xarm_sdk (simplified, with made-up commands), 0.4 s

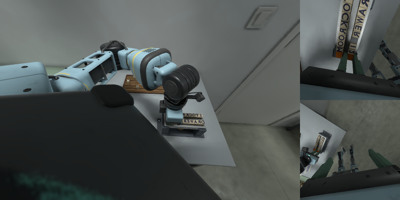R 402 -158 394, 0 0 -100, 0 -100 0, 110. L 358 156 102, 0 0 -100, -70 -72 0, 17. Base. Head 50 51. Camera 172 58 481, 41 48 -78, 76 -65 0
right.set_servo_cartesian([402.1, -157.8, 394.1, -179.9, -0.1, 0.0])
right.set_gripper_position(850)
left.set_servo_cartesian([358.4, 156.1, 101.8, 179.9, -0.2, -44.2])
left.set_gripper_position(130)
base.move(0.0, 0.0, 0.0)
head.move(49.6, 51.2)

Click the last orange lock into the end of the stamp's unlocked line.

right.set_servo_cartesian([402.1, -157.8, 393.9, -179.9, -0.1, 0.0])
left.set_servo_cartesian([358.5, 156.0, 102.8, 180.2, 0.0, -44.2])
left.set_gripper_position(246)
base.move(-0.1, 0.1, 0.0)
head.move(49.5, 51.1)
